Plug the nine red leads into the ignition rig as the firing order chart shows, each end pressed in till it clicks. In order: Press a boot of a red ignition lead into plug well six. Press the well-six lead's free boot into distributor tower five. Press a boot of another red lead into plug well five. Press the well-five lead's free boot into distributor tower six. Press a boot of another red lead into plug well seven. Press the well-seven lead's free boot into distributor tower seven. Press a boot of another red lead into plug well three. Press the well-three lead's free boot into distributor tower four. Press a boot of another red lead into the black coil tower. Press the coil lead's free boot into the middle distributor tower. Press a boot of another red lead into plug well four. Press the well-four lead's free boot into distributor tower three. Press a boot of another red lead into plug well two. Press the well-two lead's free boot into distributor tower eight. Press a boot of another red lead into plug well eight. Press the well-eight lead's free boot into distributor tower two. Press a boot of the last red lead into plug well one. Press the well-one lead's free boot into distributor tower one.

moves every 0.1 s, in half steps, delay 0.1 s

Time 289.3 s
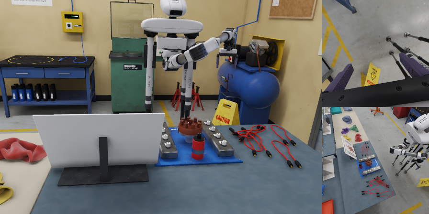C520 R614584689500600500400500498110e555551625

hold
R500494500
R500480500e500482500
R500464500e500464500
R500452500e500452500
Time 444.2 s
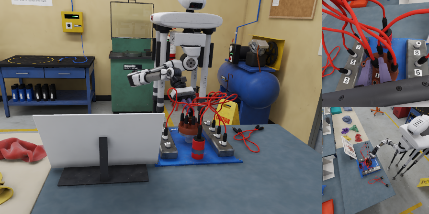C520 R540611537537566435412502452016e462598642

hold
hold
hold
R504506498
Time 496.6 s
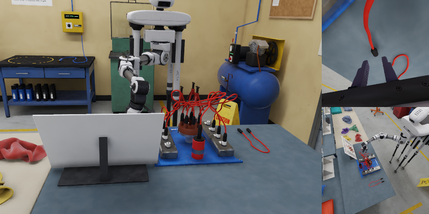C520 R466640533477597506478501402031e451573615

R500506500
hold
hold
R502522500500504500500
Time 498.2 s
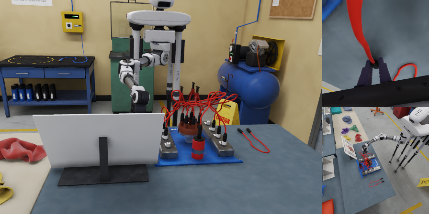C520 R467648534479598506474500403016e451577616

R539392546490550477500e444456540
R551394551486556473500e439466548
R562402552484558473500e443476550
R576418551480560475500e451480547
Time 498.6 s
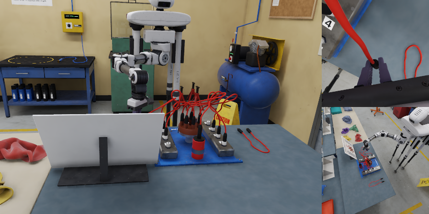C520 R475626542495600501445498416015e440568624

R590430550478560477500e462484539
R601442549477560479500e472484532
R609450547475560482500e485486517
R615458537469558484500e502482500
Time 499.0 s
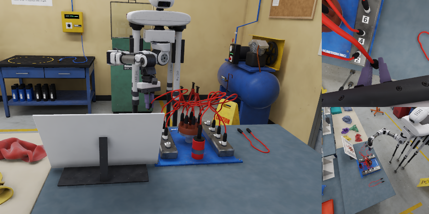C520 R492611552508599485415498447015e431564632

R618466520465554486500e521476481
R613482489459548489500e543482459
R607492455455542491500e564486442
R594506432455534493500
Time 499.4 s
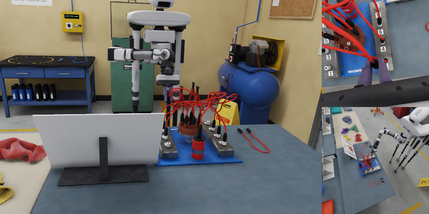C520 R515604556505591458401498483015e435560628

R575518427460524497500
R547536447472514498500
R522544470484506499500
R505532490e504516496
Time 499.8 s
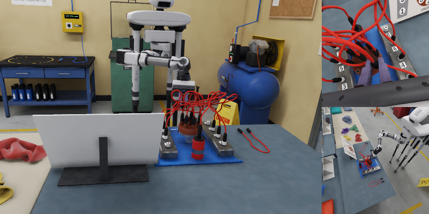C520 R531608543498576435400499503015e449562617

hold
hold
hold
R498502504498516500500
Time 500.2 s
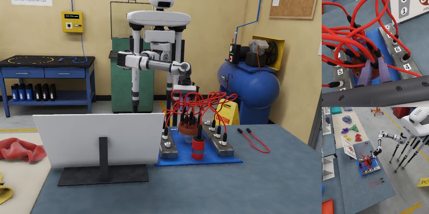C520 R532612542498574433400500503015e450564616

R497502512496534500500
R497502516496542502500e542496475
R495500516498542502500e546496475
R495500516496540502500e547496477
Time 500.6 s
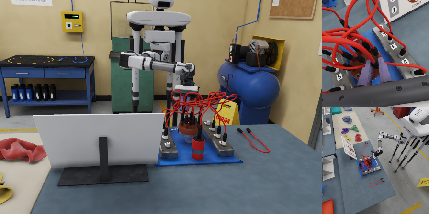C520 R531612545483573434403500525015e457564612

R495500514496536500500
R499500508498522500500
hold
hold
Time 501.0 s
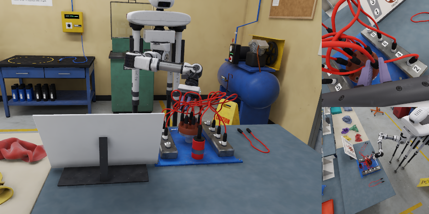C520 R530612547469572438410500544015e462565610

R500500500500500500500
R500500504500504500500
R503500516500518500500e525490490
R506502530500536500500e545470485
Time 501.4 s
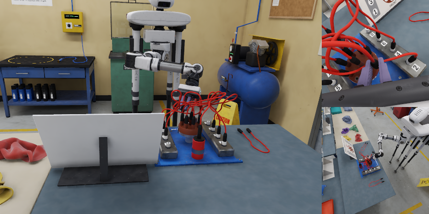C520 R530612548467572439412500547015e462565609

R508504538500546502500e563456482
R508506538500548502500e567458484
R510508533500544500500e559464488
R510512527500536500500e551478491
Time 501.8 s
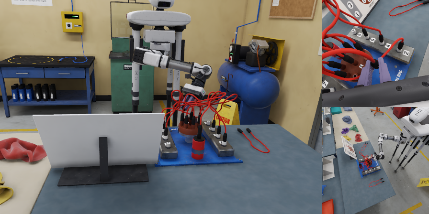C520 R532613555450571452431500572015e474557606

R507508516502522500500e530486496
Re510494499
hold
hold
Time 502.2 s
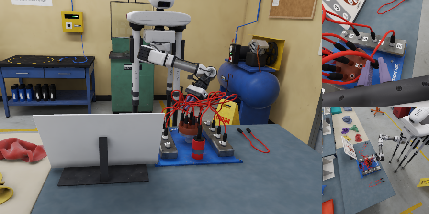C520 R533614558444572459441500581015e481554605

hold
hold
R491500481500494498500e494482504
R483498459502490496500e489468509
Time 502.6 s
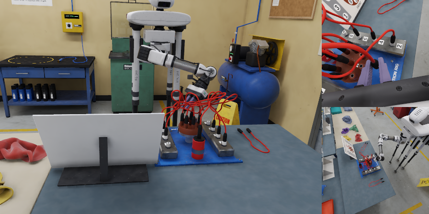C520 R533614558444572459441500580015e481554605

R482496447502488496500e488478507
R488498447502488498500e488492505
R495500448500488498500
R501500454500490498500
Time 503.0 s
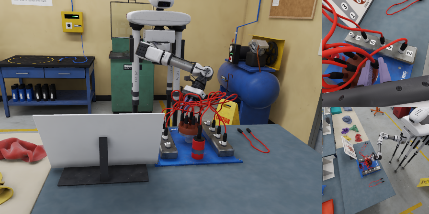C520 R530614547449574456434500575015e479550606

R504500472
R503498490498496500500
R502498498
hold
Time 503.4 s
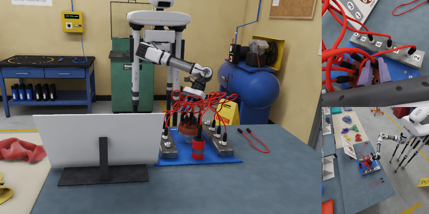C520 R530614542451574454431500573015e479551606

hold
R502500500
R502500500498500502500
R502506502
R502512500
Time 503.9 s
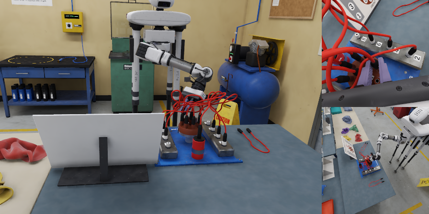C520 R531614542451573453431500572015e479551606

R500520500
R500524500
R498532498e502510498
R498538494
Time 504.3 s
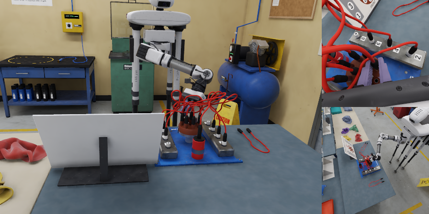C520 R531617542450572452431500573015e480552605

R498528496
hold
R500508496
R502500498
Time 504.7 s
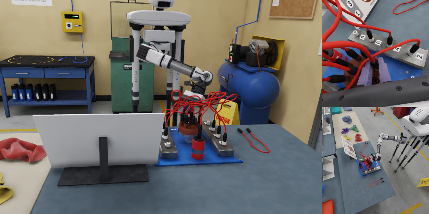C520 R531619542450572452431501573015e480553605

R502498498
hold
hold
R500498498500500500510
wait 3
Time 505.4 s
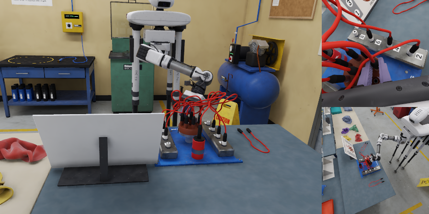C520 R531619542450573453431500573015e480553605

hold
hold
R510490505
R521474519
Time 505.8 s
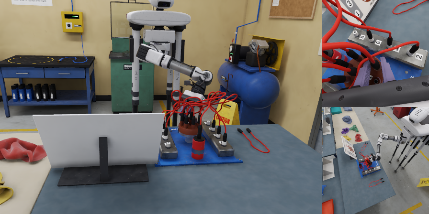C520 R530618542450573453431500573025e480553605

R536448532506500494500e510474503
R547422539513500485500e503464508
R545402541522500476500e495458512
R539394538528500472500e489464513
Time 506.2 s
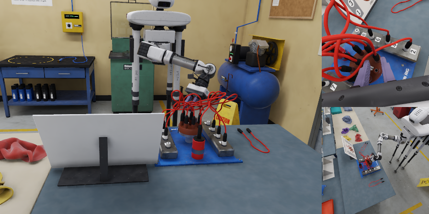C520 R537609548454577456431500573025e481548606

R532392532530500470500e489468513
R530396528528500470500e495472510
R526408524524500474500e501478508
R519424519519500481500e504482506
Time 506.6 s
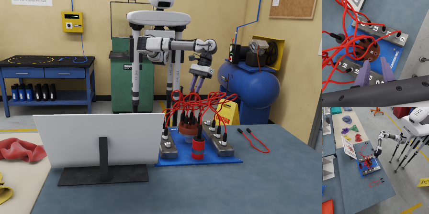C520 R544587555472592473431500572025e479541609

R513450513513500487500
R506478506
R502496502
hold
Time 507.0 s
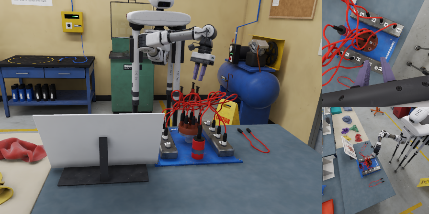C520 R547576558482597482431500572025e480539609

hold
R500480500
R500462500
R500456500
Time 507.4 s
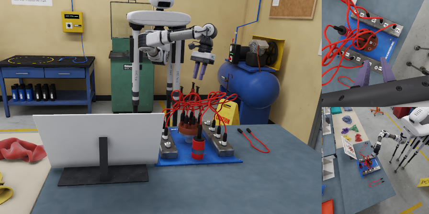C520 R547573558482597482431500572025e480538610

R500464500
R500480498
hold
hold
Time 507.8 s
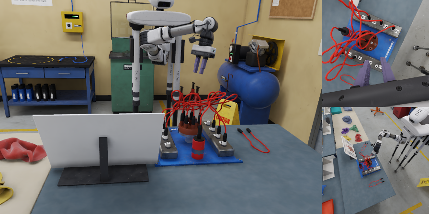C520 R547567558482597482431500572025e482536610

hold
B504501500
B516505500
B532510500
B544514500
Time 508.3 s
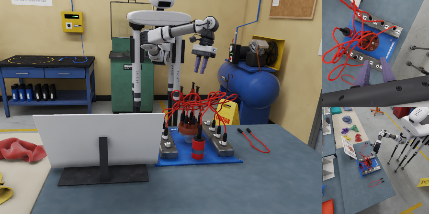C520 R548566555482597482431501572025e483536608

B550516500
B547515501
B536511501
B519506500
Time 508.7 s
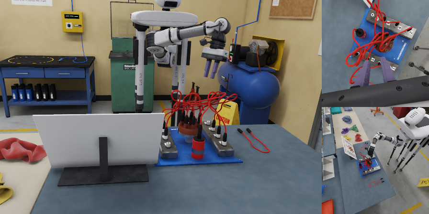C520 R558568535481597482431500572025e492536590

hold
hold
hold
hold
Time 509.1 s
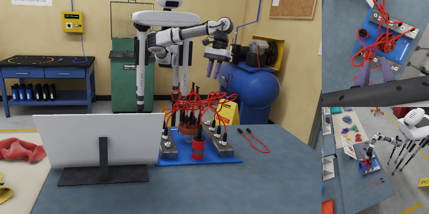C520 R559567533482597482431500572025e494536586

hold
hold
R494502502500498500506
R464514504500492500500
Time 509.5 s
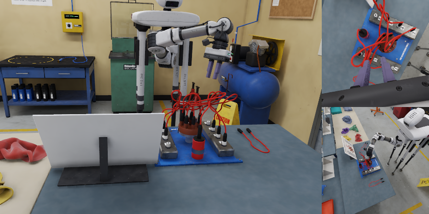C520 R559567533482597482431500572025e494536586

R430530507502484498500
R398540511504474498500e388526527
R385546514504464496500
R381550516506460496500
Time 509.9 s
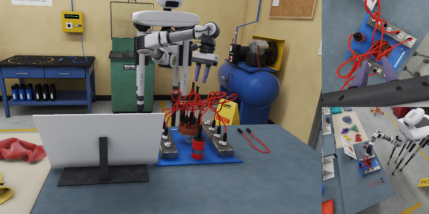C520 R540575535486597480419500558031e473541591

R379552516508460495500e384526562
R379550516512462495500e396518569
R377548516512462495500e408532566
R379550516514460495500e422548559
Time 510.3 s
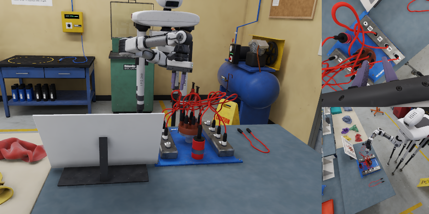C520 R518584538494598483407500537031e455546601

R379552514516460497500
R379552514518460499500
R379550514520460499500e457540545
R379550514520460501500e465510546
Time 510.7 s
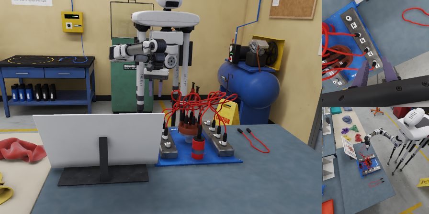C520 R493595541500600493400500509031e440556613

R379550516522462501500e475494540
R379550516522462505500e484492527
R379550516524460504500e491486519
R379550514524460506500e497490508
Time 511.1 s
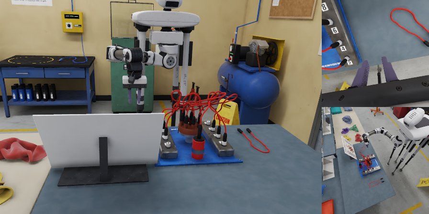C520 R468605544498600509402500481031e434558621

R379550514525460510500e502486502
R379550514525460512500e507486491
R379550514527460514500e509496487
R379550514527460516500e509510483
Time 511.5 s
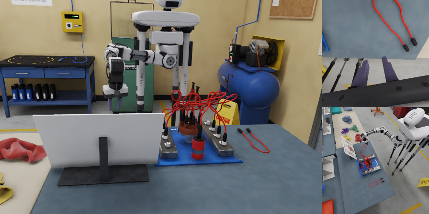C520 R439617548485595527413500451031e434555621

R381552514527458520500e509518481
R381552514526458522500e507518486
R385552512524460524500e507518486
R404560508520464525500
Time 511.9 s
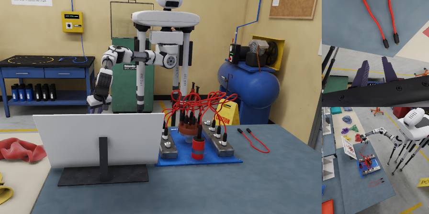C520 R417627551466587536428501431031e436558618

R432568504515470521500
R464568502511480515500
R488558499505488510500
R502536496
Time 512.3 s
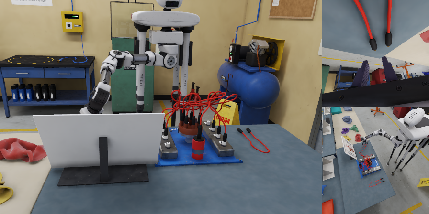C520 R404640552449577538441501419031e437565616

hold
hold
hold
R498522502502504502500
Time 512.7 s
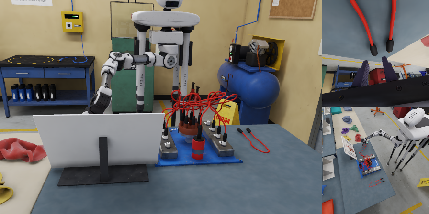C520 R405643552448577537442500418031e437567615

R494544502502508504500e513526479
R494548502
R496532500500504502468
R498516502
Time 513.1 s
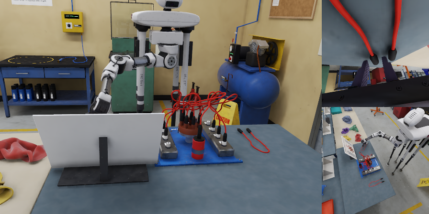C520 R403650552448576540439500421031e439571613

hold
R500502500
hold
hold
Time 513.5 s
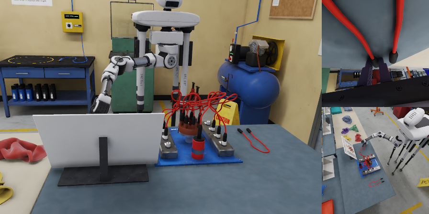C520 R403652552448575540439500421016e439573612

R500496500500500498500
R500462496493502492500
R497424488487504483500
R497406478474508468500
R496410468463512456500e473460542
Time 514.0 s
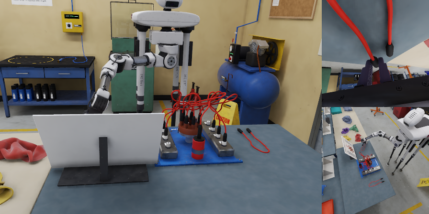C520 R403642550455582536437500422016e436566617

R494420462457516451500e475474546
R494428462455516449500e477490544
R496432462453514451500e479496539
R497432460451514453500
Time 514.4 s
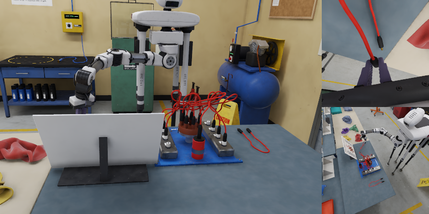C520 R402627544485598514430500428016e432563624

R503432460449514453500
R511434457449514455500
R529436452449514457500
R553440446447514457500e479534549
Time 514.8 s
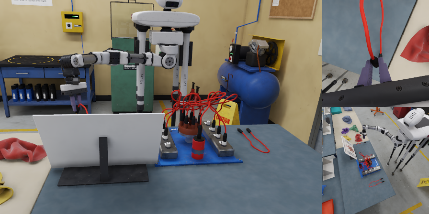C520 R404611534520594474423499436016e427567633

R581448445451510463500
R605460445460508471500
R623480448473504480500
R629494455483502487500e499530510
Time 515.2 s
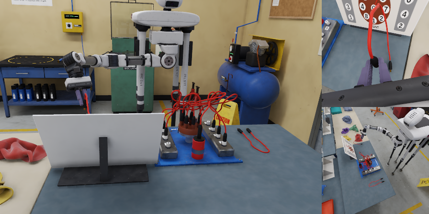C520 R418602525537577448419499442016e425573640

R634504461491498493500e503516492
R634510463496498496500e507506480
R634514463498496498500e510502471
R632514465e512496467
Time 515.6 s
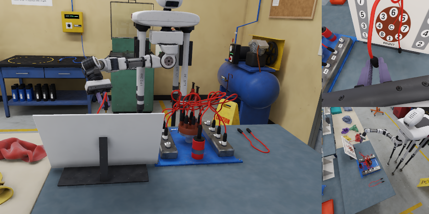C520 R448602515542570441419500442016e426577638

R632512467e517496455
R630512467498498500500e521492449
R630514465498496500500e525490446
R630518467e530494440
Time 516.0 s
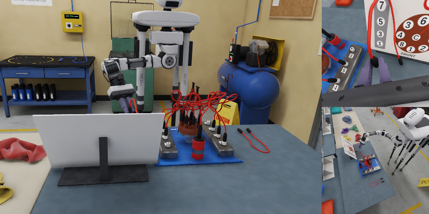C520 R472604509543569442419500441016e428576630

R630524469498498498500e532496442
R625534474498496498500e536504441
R611552481498496498500e533512452
R592564490498498498500
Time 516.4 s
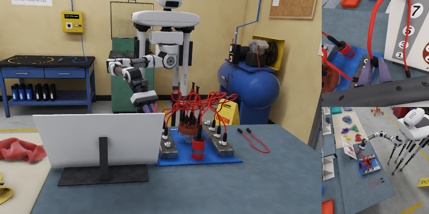C520 R499610502544568442421500439016e435576618

R558568496
R526556498498500498500
R506534500
R500512500
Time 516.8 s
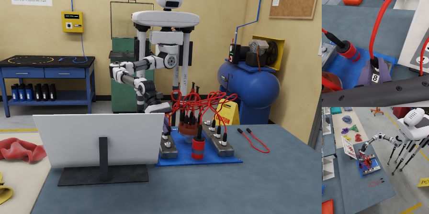C520 R513623500546567442421500438016e440581612

hold
hold
hold
R500510502
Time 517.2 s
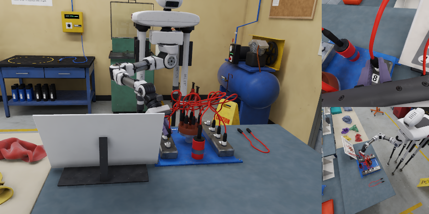C520 R513624500546567441421500438016e440583613

R502518502500500498500
R502522500
R500518500e500506502
R500520500e500504502
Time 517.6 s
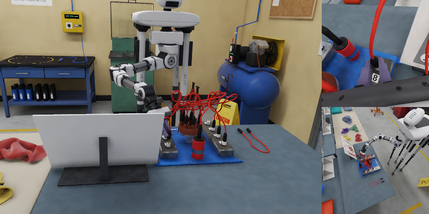C520 R513627500546567442421501438016e440585613

R500522500e502508500
R502530500e506514496
R502534498e506512496
R502528498
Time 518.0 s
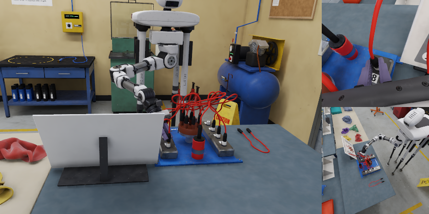C520 R513630500547566441421500438016e440587613

R502524498
R502508500
R500498502
R500496502
